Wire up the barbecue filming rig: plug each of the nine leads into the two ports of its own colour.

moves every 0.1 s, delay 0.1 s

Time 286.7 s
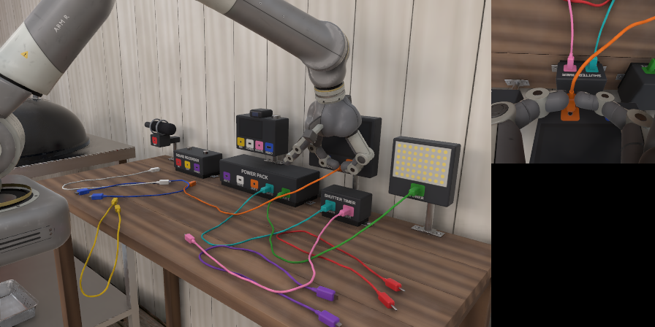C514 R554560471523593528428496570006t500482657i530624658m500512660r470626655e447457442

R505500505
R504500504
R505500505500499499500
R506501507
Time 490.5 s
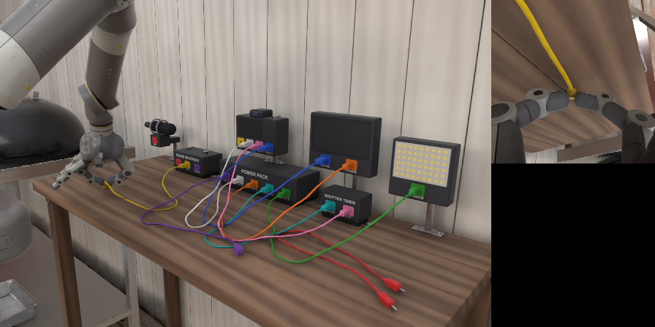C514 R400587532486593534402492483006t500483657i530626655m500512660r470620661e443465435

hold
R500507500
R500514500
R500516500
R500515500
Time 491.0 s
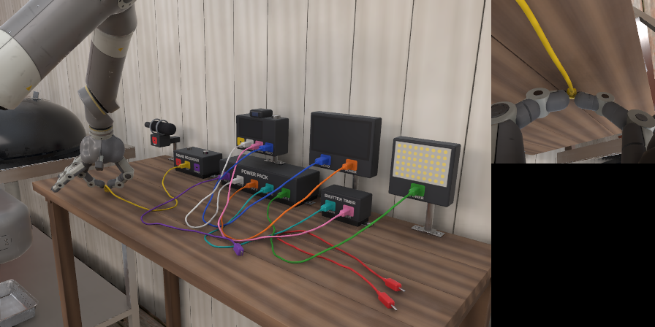C514 R400590532486593534402492483006t500483657i530626655m500512660r470622659e443466437

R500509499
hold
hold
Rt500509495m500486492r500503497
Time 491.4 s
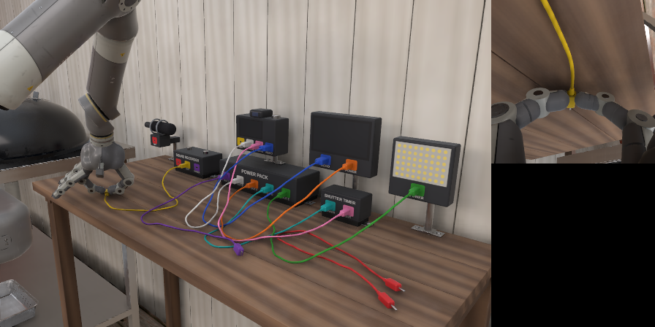C514 R400594532486593534402492483006t500483657i530626655m500512660r470622659e443466439

Rt500503499m500495498r500501499
Rt500499500m500501500r500501500
Rt500498500m500502500
Rt500496500m500504500r500501499
Rt500495500m500505500
Ri500499501m500507500r500501499
Rr500501499
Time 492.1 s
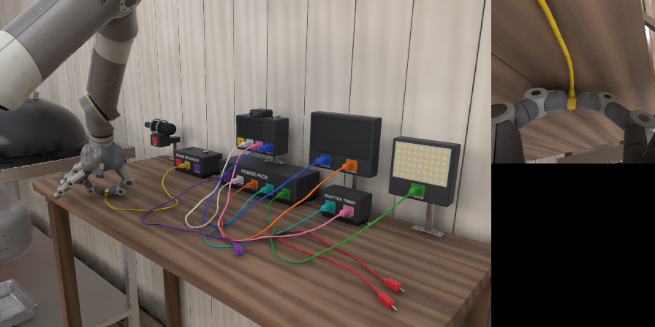C514 R400594532486593534402492483012t500480657i530626655m500515660r470623659e443467440

Rr500502499
Rt500499501i500499501
hold
R500501501t500500501
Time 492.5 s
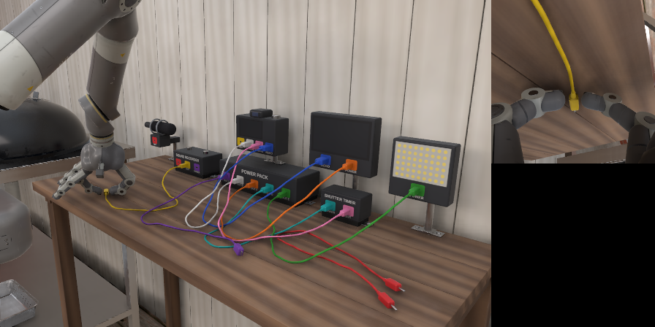C514 R400594532486593534402492483020t500478657i530625656m500520660r470625657e443467440

R500502502
R500502502r500501499
R500502501
hold
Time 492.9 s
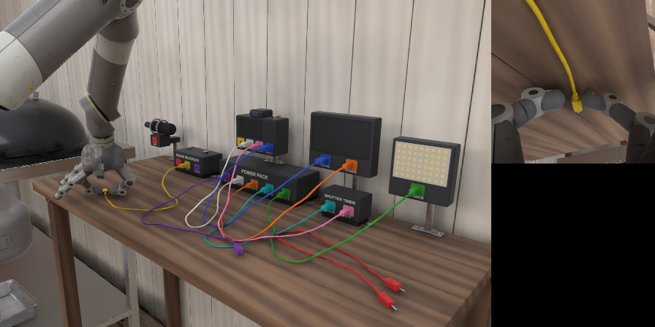C514 R400595532486593534402492483020t500477658i530625657m500521660r470624658e443467440

Rr500502498
hold
hold
R497499501500488500500
R495498501500478500500
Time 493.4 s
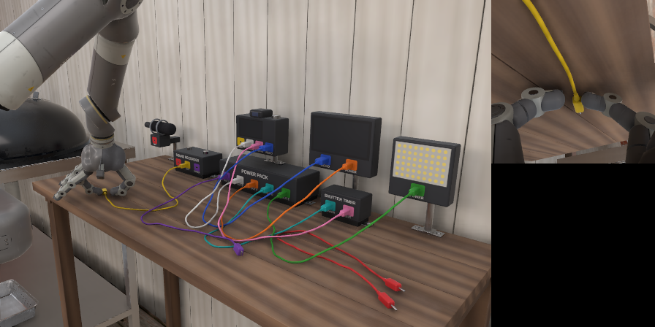C514 R400595532487593534402492483020t500477658i530625657m500521660r470623659e443467441

R496500504500484500500
R496502507e507512505
R497502505e503506504
Re501501501
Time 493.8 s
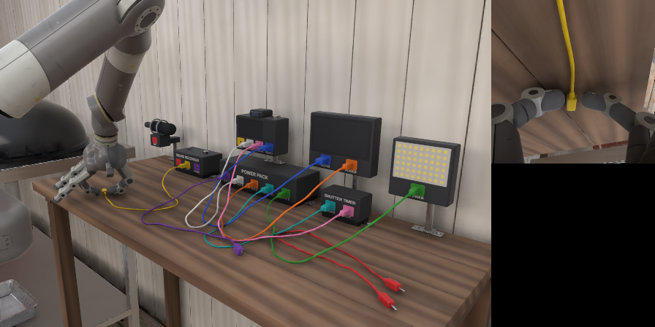C514 R398595534480593530408492462020t500478658i530625657m500521660r470623659e450475441

hold
hold
Rt500504500m500496500r500502498
hold
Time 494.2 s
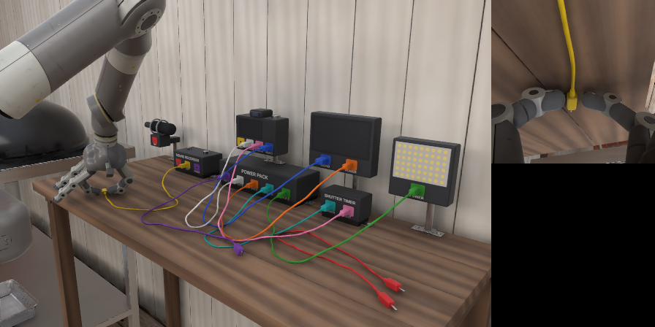C514 R398595534480593530408492463019t500478658i530625657m500521660r470623659e450475441

Rt500504500m500496500
Rt500504500m500495500
hold
Rt500499500m500499500
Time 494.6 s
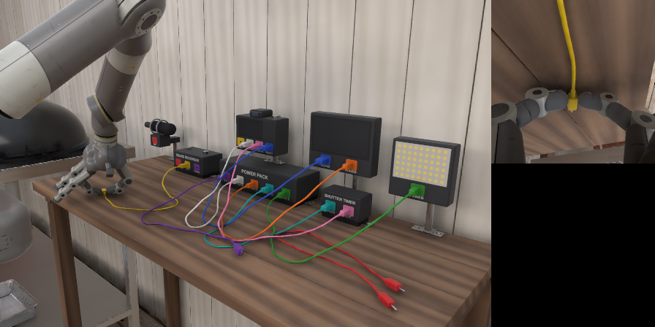C514 R398595534480593530408492463010t500482658i530625657m500516660r470622660e450475441

Rt500508495i500496503m500486491r500501499
Rt500517488i500494505m500472479r500497502
R500499501t500521485i500492506m500468475r500494505
R500495501t500517489i500492506m500473482r500491507
R499490500t500515492i500492506m500476486r500491507
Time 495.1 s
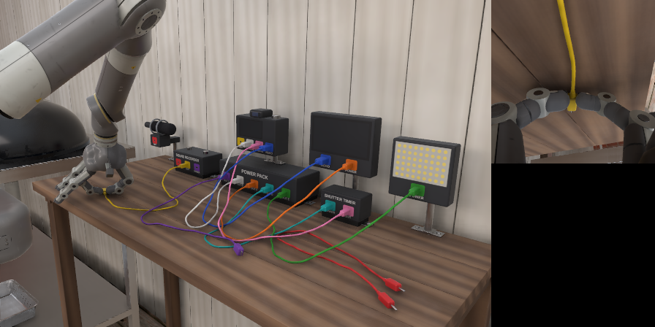C514 R398595534480593530408492463007t500484656i530619661m500513658r470616664e450475441

R500481499t500512494i500492505m500481490r500492505
R500476500t500511494i500492505m500482490r500496502
R500484500i500492505r500498501
Rt500514492i500493504m500478487r500496502
